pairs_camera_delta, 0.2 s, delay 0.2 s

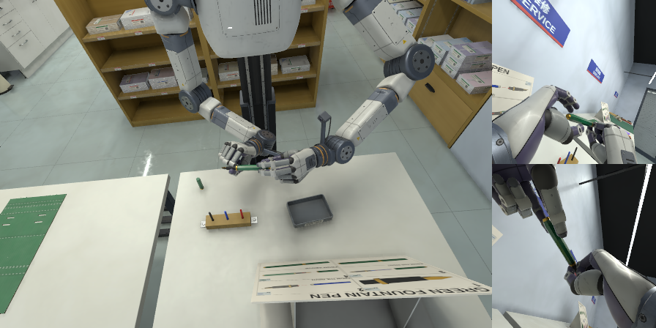R -59 31 707, -56 77 -30, -23 -49 -84, 0, tips 34 62 106, 21 42 63, 6 40 64, -10 38 59, -22 37 55. L 49 2 662, -95 12 30, 24 -34 91, 31, tips 15 -25 124, 24 -71 125, 6 -72 125, -10 -40 61, -22 -40 55. Base. Camera 755, -11 -64 -76

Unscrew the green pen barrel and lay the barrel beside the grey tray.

R: position x=+0 y=+1 z=+0 thumb thumb_x=-5 thumb_y=+19 thumb_z=-25 index index_x=-1 index_y=-1 index_z=+0 middle middle_x=+0 middle_y=+0 middle_z=+0 ring ring_x=+0 ring_y=+0 ring_z=+0 little little_x=+1 little_y=+0 little_z=+0 | L: position x=-1 y=-1 z=-1 rotation rx=-51.4 ry=+7.4 rz=+16.7 grip=-3 thumb thumb_x=+0 thumb_y=-1 thumb_z=+0 index index_x=+0 index_y=+1 index_z=+0 middle middle_x=+0 middle_y=+3 middle_z=+0 ring ring_x=+0 ring_y=+0 ring_z=+4 little little_x=+1 little_y=+1 little_z=+4 | base forward=+0 left=+0 turn_left=+0.0
